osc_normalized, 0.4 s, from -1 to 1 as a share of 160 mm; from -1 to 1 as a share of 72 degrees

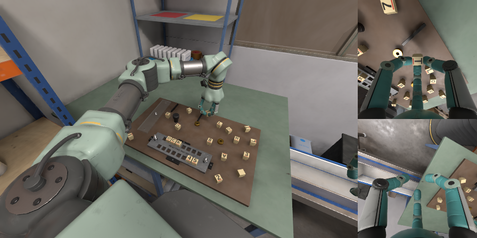R 474 -214 1083, 0 0 -100, -5 100 0, 38, tips 0 -27 147, 23 14 147, -23 14 147. L 594 258 982, 0 1 -100, 100 0 0, 14, tips 0 21 147, 16 -10 147, -5 -3 145. Base. Head 38 43. Camera 93 50 1435, 57 45 -69, 62 -79 0

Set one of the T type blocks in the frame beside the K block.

[-0.001, 0.003, 0.001, 0.000, 0.000, 0.000, 0.46, 0.000, 0.000, 0.000, 0.000, 0.000, 0.000, 0.000, 0.000, 0.000, -0.645, -0.043, 0.000, 0.030, -0.009, 0.272, 1.00, 0.000, 0.000, 0.000, 0.000, 0.000, 0.000, 0.000, 0.000, 0.000, 0.000, 0.000, 0.000, 0.000, 0.000]
